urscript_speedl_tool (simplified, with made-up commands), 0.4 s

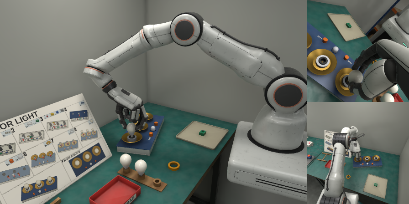R -105 485 922, -1 100 -1, 99 0 -11, 34, tips 22 37 176, 34 91 178, 9 95 178, -14 58 84, -30 58 76. Base. Camera 594, 0 37 93, 100 1 0

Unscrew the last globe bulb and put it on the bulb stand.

speedl(in_tool([0.001, -0.003, 0.000, 0.02, 0.00, -1.87]), a=5)
rq_move(218)
set_thumb([0.000, 0.000, 0.000])
set_index([0.000, 0.000, 0.000])
set_middle([0.000, 0.000, 0.000])
set_ring([-0.001, 0.003, -0.005])
set_little([-0.002, 0.002, -0.005])
set_base([0.000, 0.000, 0.000])
